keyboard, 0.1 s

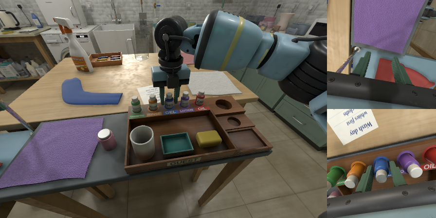R 20 273 349, 0 100 0, 99 0 17, 37. L -388 188 190, 0 100 -1, 16 -1 -99, 49. Base. Head -9 42. Camera 337, 0 67 74, 100 0 0

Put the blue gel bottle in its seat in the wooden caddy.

R> z3
